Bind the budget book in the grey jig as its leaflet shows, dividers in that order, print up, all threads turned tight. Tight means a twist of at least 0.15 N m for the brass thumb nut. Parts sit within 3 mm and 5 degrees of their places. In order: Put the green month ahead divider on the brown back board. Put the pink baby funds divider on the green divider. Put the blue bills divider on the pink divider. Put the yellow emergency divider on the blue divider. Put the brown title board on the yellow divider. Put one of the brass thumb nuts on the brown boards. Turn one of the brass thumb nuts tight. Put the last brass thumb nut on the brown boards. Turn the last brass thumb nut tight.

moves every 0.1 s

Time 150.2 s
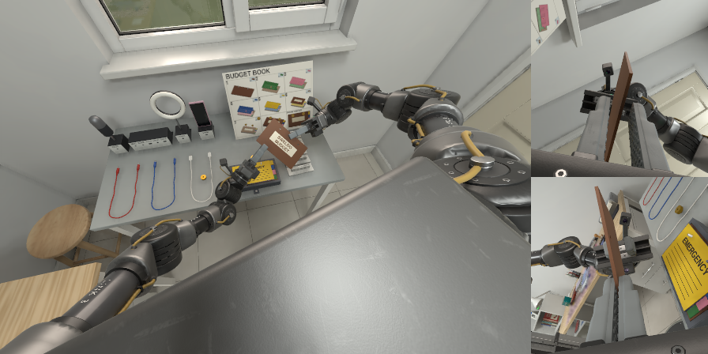C560 R520632367413516454482577561002e600582343 L499633359561459568518423438020e434622267

hold
hold
hold
hold
L500500500500500500481
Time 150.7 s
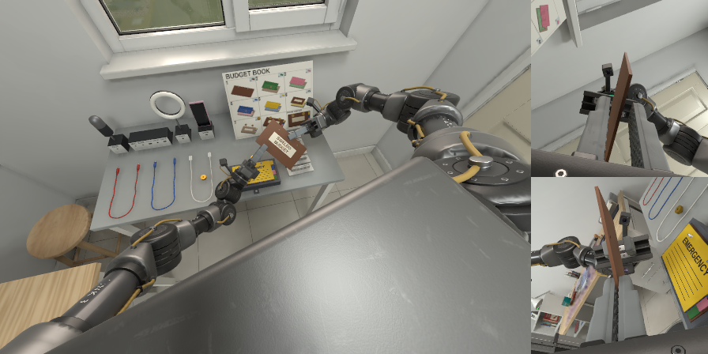C560 R519632367413517454482577562002e600583343 L499633359561459568518423438020e433622267

hold
hold
hold
hold
hold
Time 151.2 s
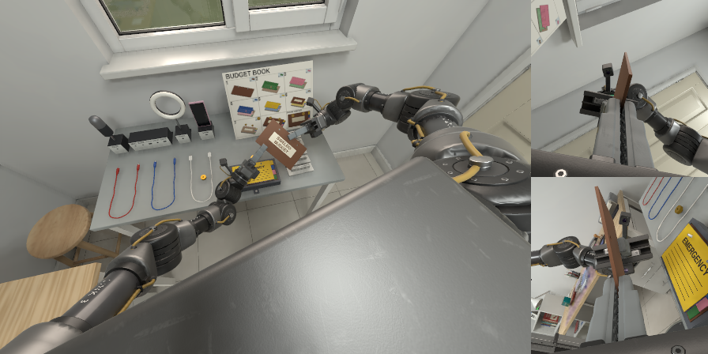C560 R519632367413517454482577562002e600583343 L499633359561459568518423438003e433622267

R500500499500500500520
hold
hold
hold
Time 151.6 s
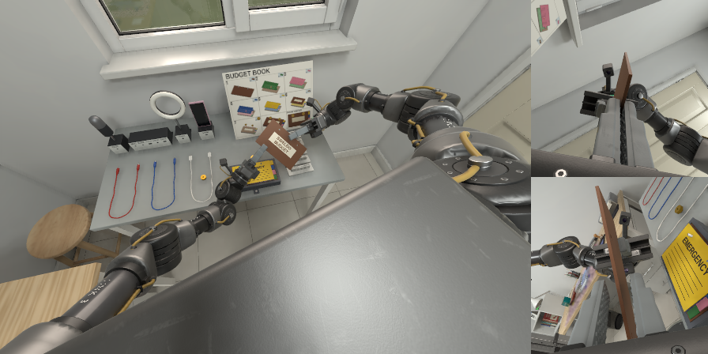C560 R519632367413517454482577562022e600583343 L499633359561459568518423438003e433622267

R504499502
R516496508
R523495512
R518496509 Le504497504
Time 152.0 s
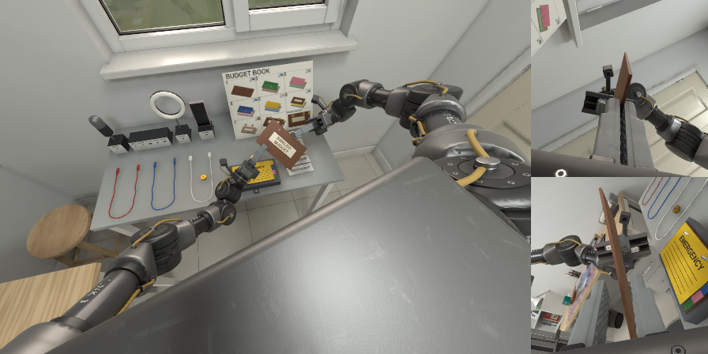C560 R525631370413517454482577562022e600580344 L499633359561459568518423438003e433622267

hold
R508499504 L497502498498498499500
R526498512 L491509495492493497500
R541497520 L483519489485486494500
